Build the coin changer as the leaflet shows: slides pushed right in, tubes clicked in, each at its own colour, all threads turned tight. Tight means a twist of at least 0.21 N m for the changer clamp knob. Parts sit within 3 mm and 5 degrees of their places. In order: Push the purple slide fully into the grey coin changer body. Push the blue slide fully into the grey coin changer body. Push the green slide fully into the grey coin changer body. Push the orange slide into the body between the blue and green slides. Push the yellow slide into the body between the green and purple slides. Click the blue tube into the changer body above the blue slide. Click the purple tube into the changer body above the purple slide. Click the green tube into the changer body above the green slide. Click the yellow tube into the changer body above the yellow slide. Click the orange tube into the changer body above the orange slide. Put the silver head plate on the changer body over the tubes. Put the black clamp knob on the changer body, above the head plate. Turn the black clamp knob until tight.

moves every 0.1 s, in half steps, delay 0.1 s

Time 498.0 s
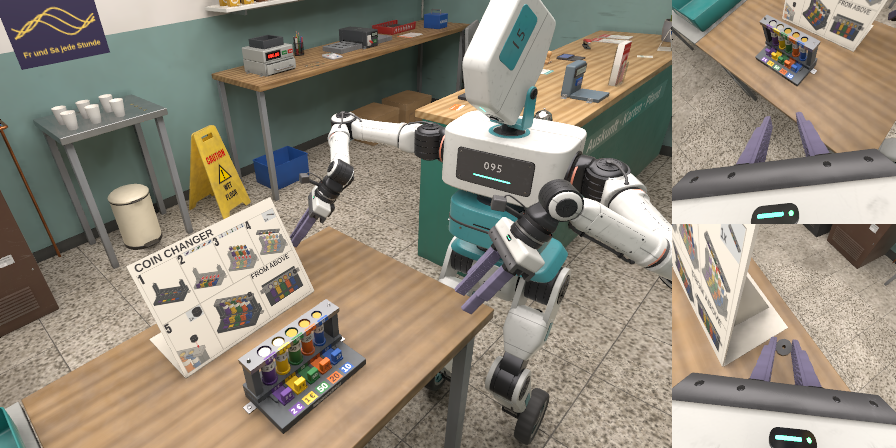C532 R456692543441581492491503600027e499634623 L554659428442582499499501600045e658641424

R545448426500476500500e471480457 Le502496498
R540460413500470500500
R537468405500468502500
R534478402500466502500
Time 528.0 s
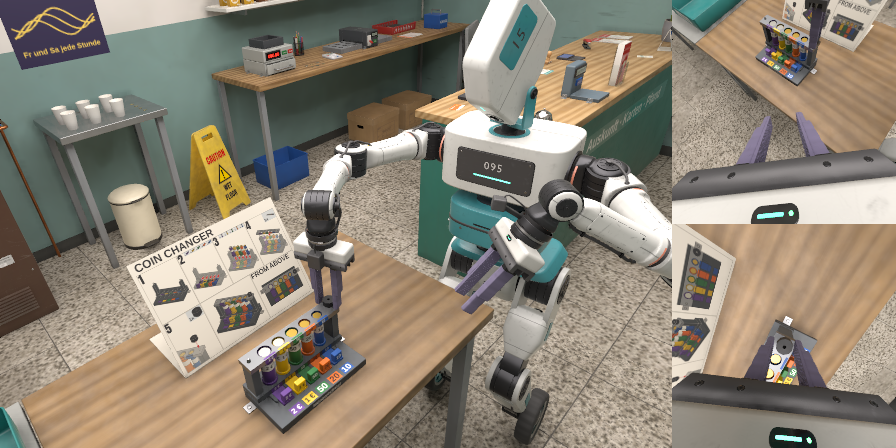C532 R484683459500600500589500454037e502624531 L554659428442582499499501600045e658640424

R500500500500500500487
hold
hold
hold
R498500500500506500500
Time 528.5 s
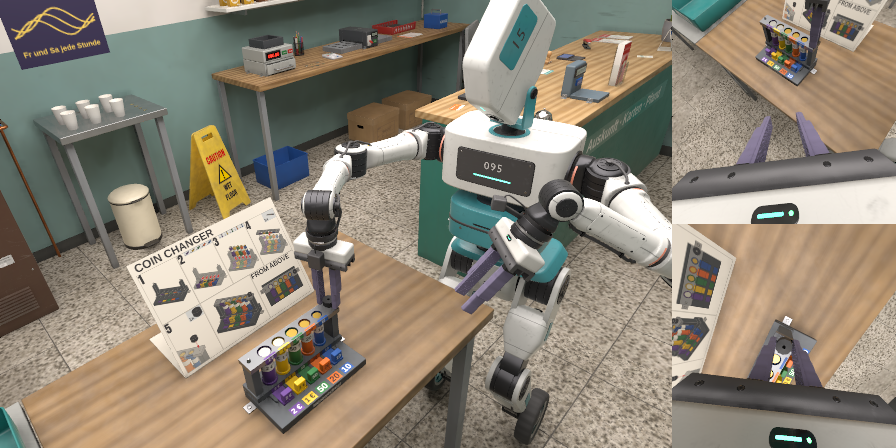C532 R484683459500600500589500454029e502624531 L554659428442582499499501600045e658640424

R498500500500534500500
R498500500500566500494
R498500500500588500500
R498500500500598500500
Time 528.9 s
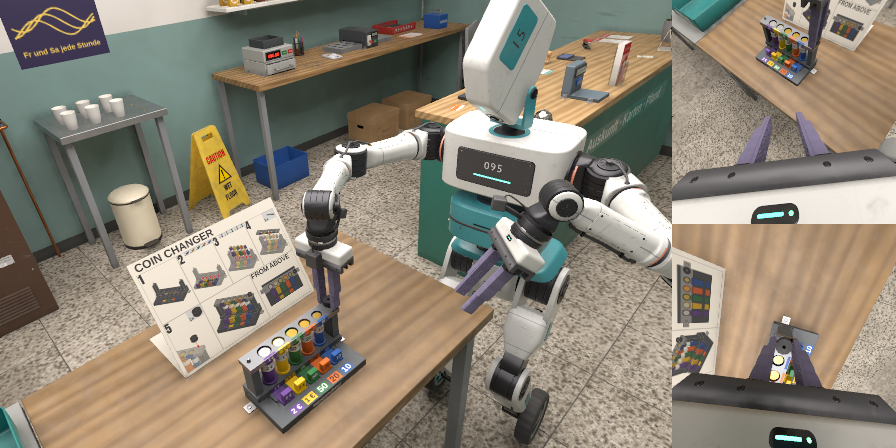C532 R484683459500600500574500433029e502624531 L554659428442582499499501600045e658640424

R498500500500602500500
R498500500500604500500
R498500500500606500500e500490502
R498500500500606500500
